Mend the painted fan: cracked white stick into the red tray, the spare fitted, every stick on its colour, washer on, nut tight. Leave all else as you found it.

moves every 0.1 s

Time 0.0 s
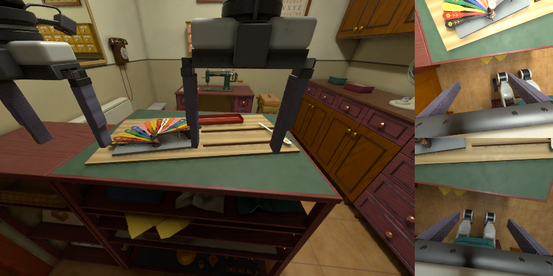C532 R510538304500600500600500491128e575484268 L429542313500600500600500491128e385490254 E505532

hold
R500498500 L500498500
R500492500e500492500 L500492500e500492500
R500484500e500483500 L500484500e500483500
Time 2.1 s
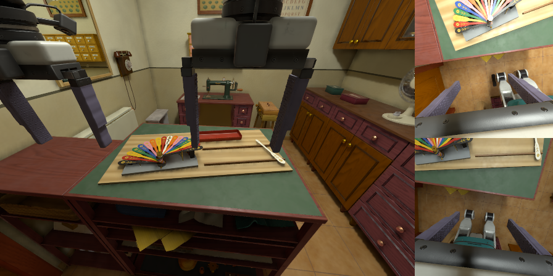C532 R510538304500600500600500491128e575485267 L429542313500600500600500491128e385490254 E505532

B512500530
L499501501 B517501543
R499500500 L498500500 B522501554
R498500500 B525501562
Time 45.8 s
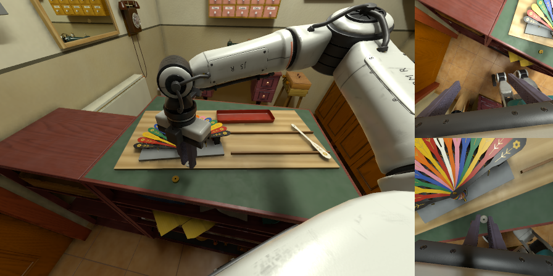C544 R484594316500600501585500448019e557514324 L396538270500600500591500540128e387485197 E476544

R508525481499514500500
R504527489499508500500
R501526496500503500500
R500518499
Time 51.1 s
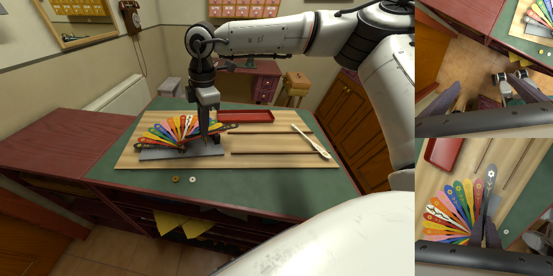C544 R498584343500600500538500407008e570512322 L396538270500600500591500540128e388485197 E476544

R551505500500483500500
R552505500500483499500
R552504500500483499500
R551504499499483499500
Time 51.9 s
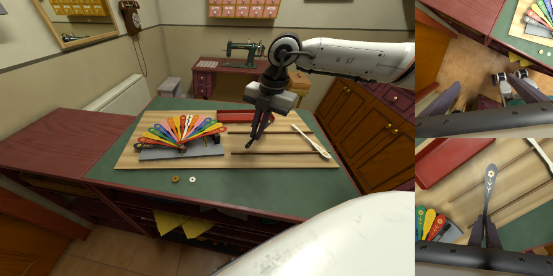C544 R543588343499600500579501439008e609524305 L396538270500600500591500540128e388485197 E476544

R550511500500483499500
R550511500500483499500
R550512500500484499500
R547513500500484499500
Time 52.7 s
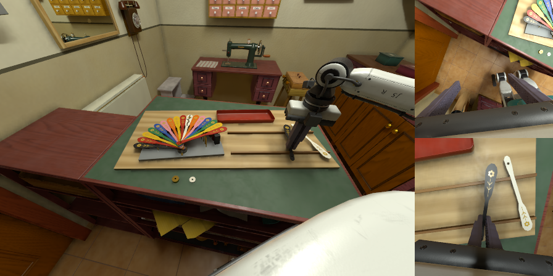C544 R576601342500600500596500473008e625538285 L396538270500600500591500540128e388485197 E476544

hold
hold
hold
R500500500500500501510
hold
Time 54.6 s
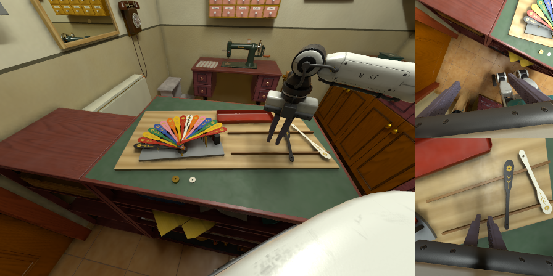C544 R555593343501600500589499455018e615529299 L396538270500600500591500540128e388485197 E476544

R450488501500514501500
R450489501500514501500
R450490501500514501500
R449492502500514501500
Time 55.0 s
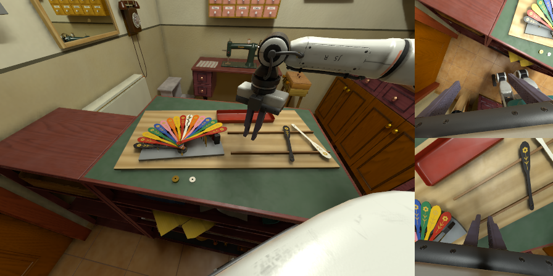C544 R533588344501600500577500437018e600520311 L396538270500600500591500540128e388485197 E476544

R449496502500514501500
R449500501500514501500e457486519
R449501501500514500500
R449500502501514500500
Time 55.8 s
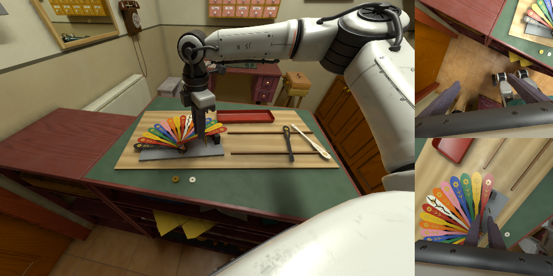C544 R490587345501600500545499411018e561514324 L396538270500600500591500540128e388485197 E476544

R487501501501503501500
R496500500501501501500
hold
hold
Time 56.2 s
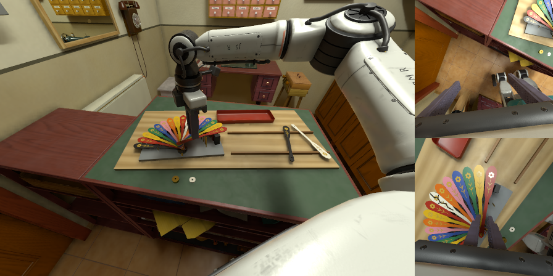C544 R486587345500600500542500409018e558514324 L396538270500600500591500540128e387485197 E476544

R500500501500500500500
hold
R501503500
R501508500
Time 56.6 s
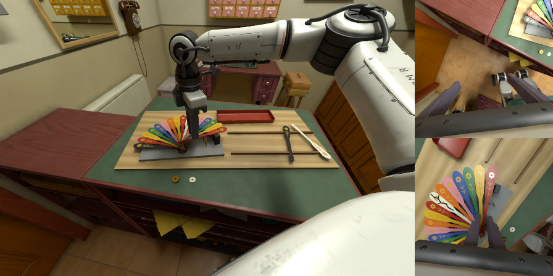C544 R486588345500600500542500409018e558514324 L396538270500600500591500540128e388485197 E476544

R500511500
R500509500
R500506499
hold
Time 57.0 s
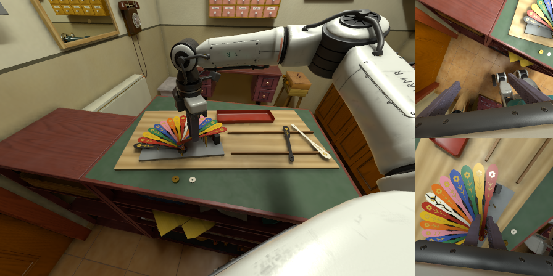C544 R486591345500600500542500409018e558516325 L396538270500600500591500540128e388485197 E476544

R500500500
R500500500500500500481
hold
hold
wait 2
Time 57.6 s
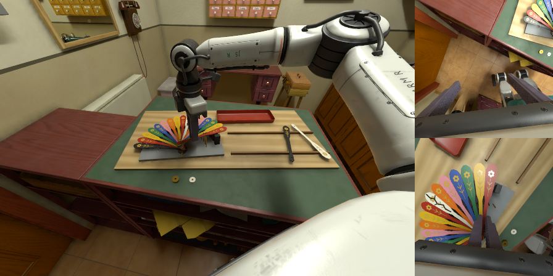C544 R486591345500600500542500409009e558516325 L396538270500600500591500540128e387485197 E476544

hold
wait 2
R500495500
R500490500
R500485500e499491497
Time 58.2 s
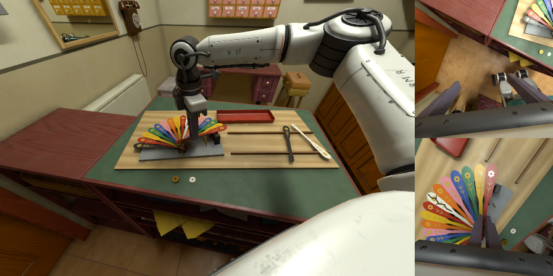C544 R486589345500600500542500409008e558515325 L396538270500600500591500540128e387485197 E476544

R502484500500499500500e501490497
R514488500500496500500
R529493499499492500500
R542498499499487500500
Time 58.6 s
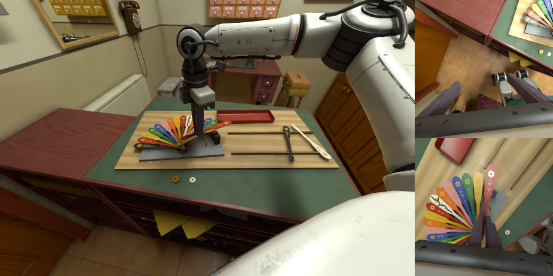C544 R492584345500600500548500412008e565512323 L396538270500600500591500540128e388486197 E476544

R551502499500485500500
R554504498500484499500
R555505498500484499500e548508484
R554505499499484499500
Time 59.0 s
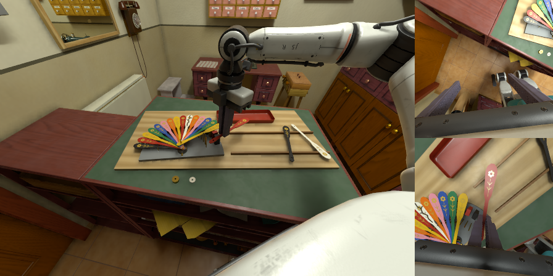C544 R516586344499600501568501426008e587516318 L396538270500600500591500540128e387486197 E476544

R554505498499484499500
R554507498500484499500
R553509498500484499500
R553510499500484499500
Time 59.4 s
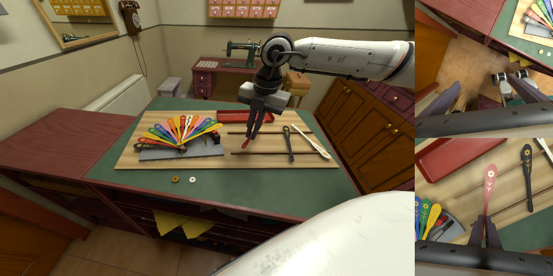C544 R539588343499600500584501445008e606524308 L396538270500600500591500540128e387485197 E476544

R553512499500484499500
R553513498500484499500
R550513498500484499500
R537517499500488499500
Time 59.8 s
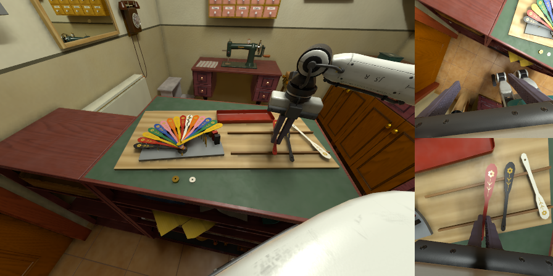C544 R563594342499600500595501467008e620533293 L396538270500600500591500540128e387485197 E476544

R521522500500494499500
R509518500500497499500
R502511500500499500510
hold
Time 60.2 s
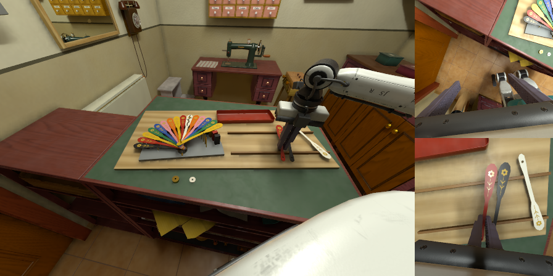C544 R568601342500600500596500473008e622536290 L396538270500600500591500540128e387485197 E476544

R500501500
hold
hold
hold
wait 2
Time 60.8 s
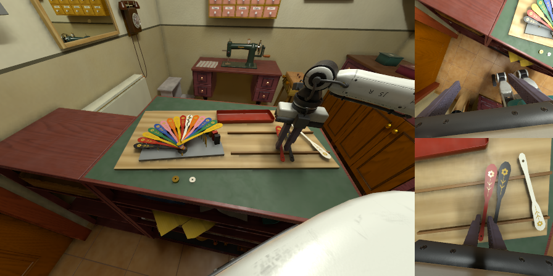C544 R568602342500600500596500473018e622536290 L396538270500600500591500540128e388485197 E476544

R500496500
R498492501
R487487501500503500500
R474484501500507500500
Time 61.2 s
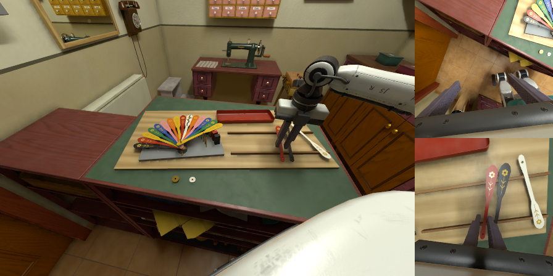C544 R566598343500600500596500471018e621535291 L396538270500600500591500540128e387485197 E476544

R460484502500509500500e480481526
R451485503500511500500e473475531
R448485503500512500500
R448486502500513500500
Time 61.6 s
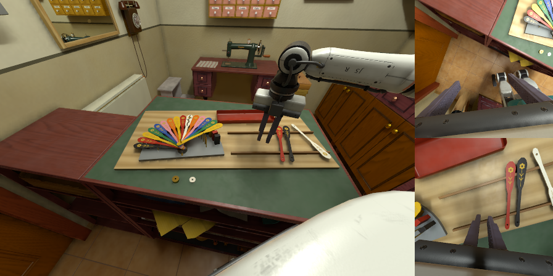C544 R546591344501600500590500456018e610525304 L396538270500600500591500540128e388485197 E476544

R447487503500513501500
R446489503500512501500
R446494503500513501500
R446498503500513501500e455486520
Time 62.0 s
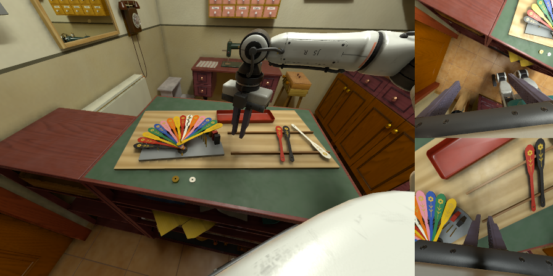C544 R522587345501600500579500439018e591518316 L396538270500600500591500540128e388485197 E476544

R446500502500513501500
R446499503501513500500
R446500503500512500500
R448500503500512501500
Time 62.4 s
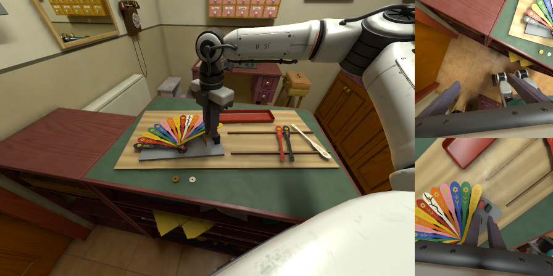C544 R498587346501600500566499425018e569514323 L396538270500600500591500540128e388485197 E476544

R459502502501510501500
R473504502501506501500
R486502502501503501500
hold
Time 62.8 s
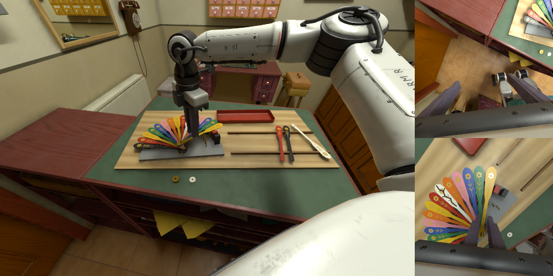C544 R485588347501600500557500418018e556514325 L396538270500600500591500540128e388485197 E476544

R500500500500500501500
hold
hold
hold
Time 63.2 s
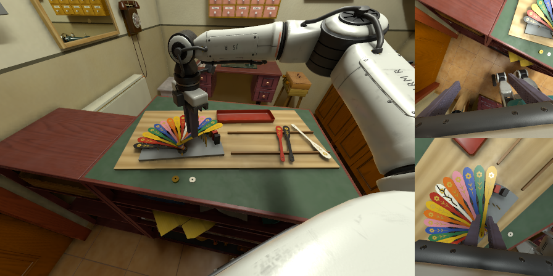C544 R485588347500600500557500418018e556515325 L396538270500600500591500540128e388485197 E476544

R500505500
R500510500
R501510500e499502501
R500507500e499499500
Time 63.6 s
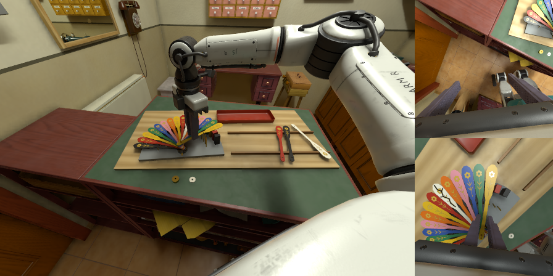C544 R485591347500600500557500418018e556516325 L396538270500600500591500540128e388485197 E476544

R500503500
hold
hold
R500500500500500500482
hold
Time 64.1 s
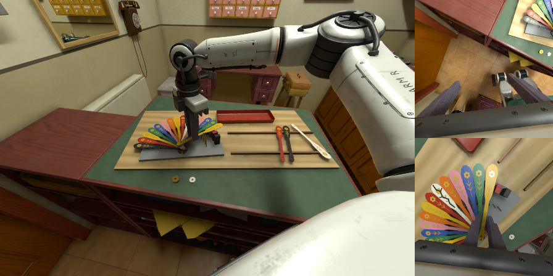C544 R485592347500600500557500418018e556516325 L396538270500600500591500540128e387485197 E476544

hold
hold
hold
hold
R500494500
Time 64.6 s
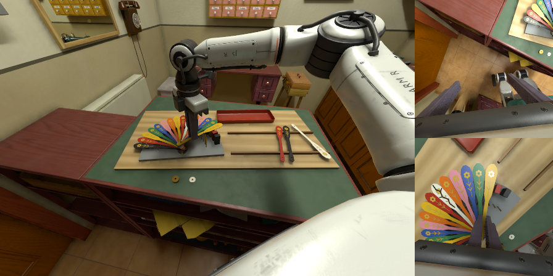C544 R485592347500600500557500418008e556516325 L396538270500600500591500540128e387485197 E476544

R500488500
R500485500
R502485500
R512487500500497500500
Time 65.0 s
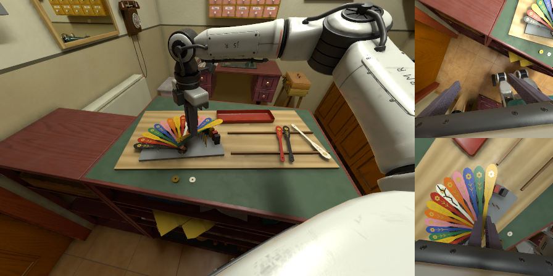C544 R485586347500600500557500418008e557513324 L396538270500600500591500540128e388485197 E476544

R526492499500493500500
R539498498500490500500
R547502497500488499500
R550504497499487499500
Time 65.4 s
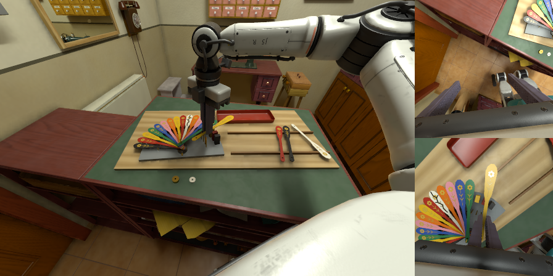C544 R501584346500600501568501427008e572514322 L396538270500600500591500540128e387485197 E476544

R550505497499487499500e545506487
R550504497500487499500
R550504496500487499500
R550507497499487500500
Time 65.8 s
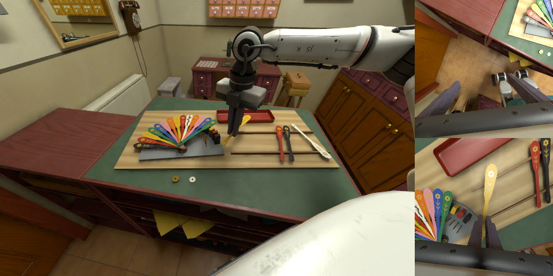C544 R523586345500600501582501443008e593518315 L396538270500600500591500540128e388485197 E476544

R550509497499487499500
R550511497500487499500
R549512497500487499500
R548513497500487499500
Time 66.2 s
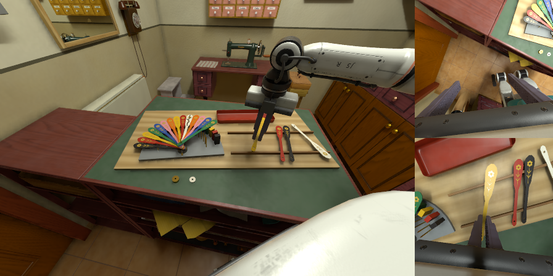C544 R545591343499600500592501460008e610526304 L396538270500600500591500540128e388485197 E476544

R546515498500488499500
R533519498500492499500
R518521499500495499500
R507517500
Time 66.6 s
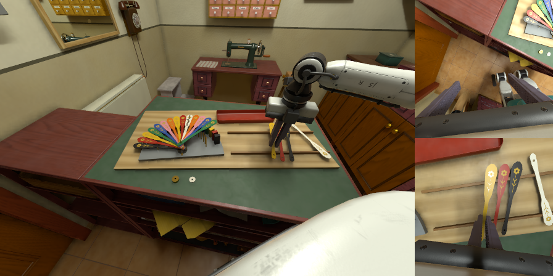C544 R560599342500600500596500473008e618533295 L396538270500600500591500540128e387485197 E476544

R501510500500500500510
R499504500
R500501500
hold
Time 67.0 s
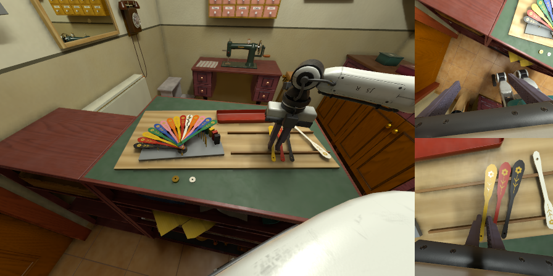C544 R560601342500600500596500473018e619533295 L396538270500600500591500540128e388485197 E476544

hold
hold
R500496500
R498492500
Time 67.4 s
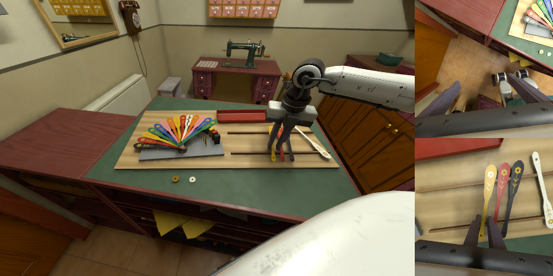C544 R560600342500600500596500473018e619533295 L396538270500600500591500540128e388485197 E476544

R488487501500502500500e493490508
R477483502500504500500
R465482503500507500500
R456483503500509500500
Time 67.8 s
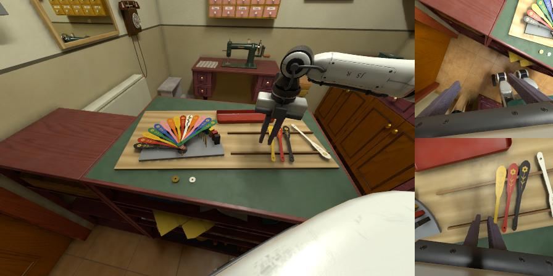C544 R548593343500600500594500465018e613528301 L396538270500600500591500540128e387485197 E476544

R451483504500509500500
R451485504500509501500
R451488504500509501500e461481524
R450492504500509500500e459482522
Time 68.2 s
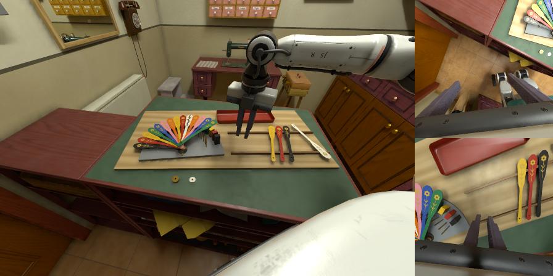C544 R526587345501600500588499452018e597520313 L396538270500600500591500540128e387485197 E476544

R449496504500510500500e457487520
R449500504500510501500e457491517
R450500504500510501500
R449500504501509501500
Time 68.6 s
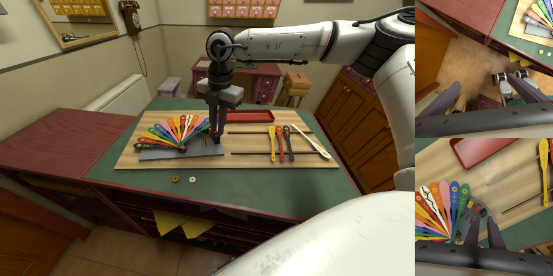C544 R504586347501600499579499439018e577515321 L396538270500600500591500540128e388485197 E476544

R449500504501509501500
R452500504500509501500
R463503503500507501500
R476505502501505501500
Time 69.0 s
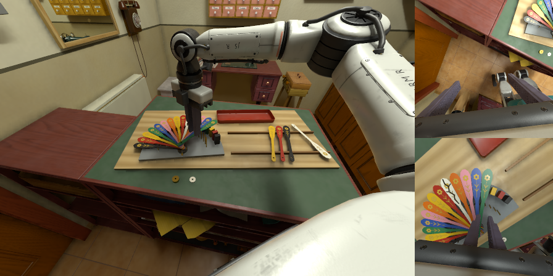C544 R485587348500600499572499430018e557515325 L396538270500600500591500540128e388485197 E476544

R489504502
hold
R500500500
R500500500
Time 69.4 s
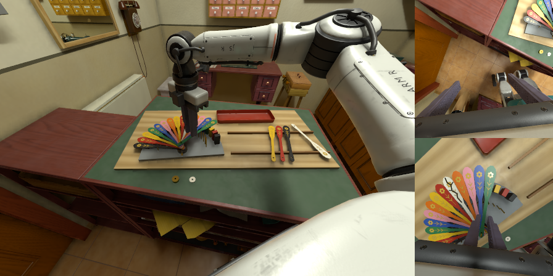C544 R483588348500600500571500429018e555515325 L396538270500600500591500540128e388485197 E476544

R500501500
R501505500
R501510500
R500510500
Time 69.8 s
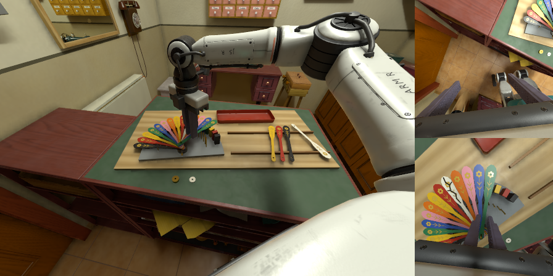C544 R484591348500600500571500429018e555516325 L396538270500600500591500540128e388485197 E476544

R500507500
hold
hold
R500500500500500500482
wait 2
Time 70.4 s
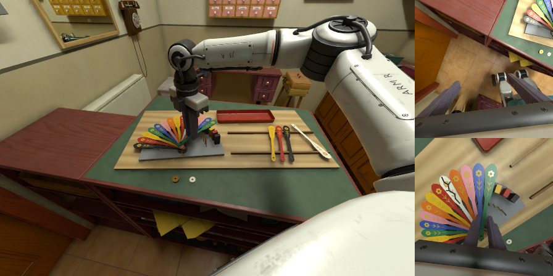C544 R484592348500600500571500429018e555517325 L396538270500600500591500540128e388485197 E476544

hold
hold
hold
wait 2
R500494500
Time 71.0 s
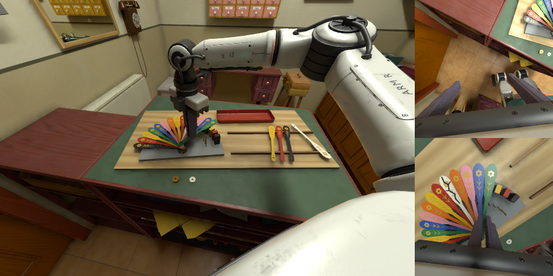C544 R484592348500600500571500429008e555517325 L396538270500600500591500540128e388485197 E476544

R500487500e498491498
R500483500
R502483500
R514487499500497499500
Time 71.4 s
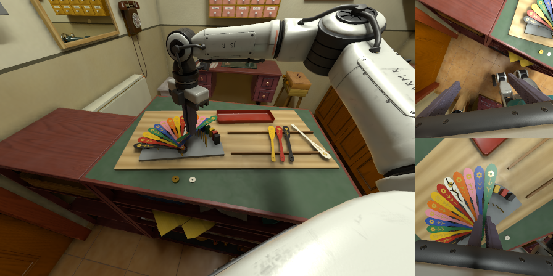C544 R484586348500600500571500429008e555514324 L396538270500600500591500540128e388485197 E476544

R528492498500494499500
R541498496500491500500
R550503495499489500500
R554504495499489500500
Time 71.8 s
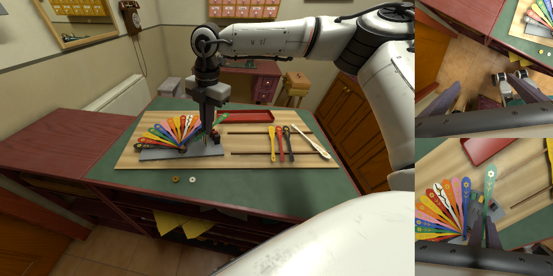C544 R501585347500600501579501439008e572514323 L396538270500600500591500540128e387485197 E476544

R554504495499489499500e549506486
R554505495499488499500e546507483
R553506495500488499500
R553509496500489499500
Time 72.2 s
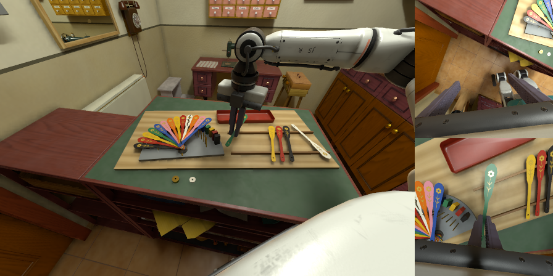C544 R524587345499600500589501454008e594518315 L396538270500600500591500540128e387485197 E476544

R552513495499489499500
R551516495499489499500
R548518496500490499500
R535522497500493499500
